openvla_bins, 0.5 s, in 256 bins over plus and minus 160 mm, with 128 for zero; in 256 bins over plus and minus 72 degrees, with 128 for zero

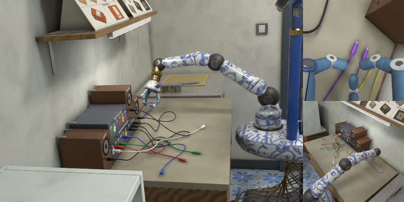R -26 28 2000, -29 95 -13, -95 -26 19, 24, tips 0 -20 132, 18 10 132, -18 10 132. Base. Camera 687, -8 -95 -30

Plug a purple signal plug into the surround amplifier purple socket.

124 139 124 128 127 127 44 128 128 128 128 128 128 128 128 128 128 128 128
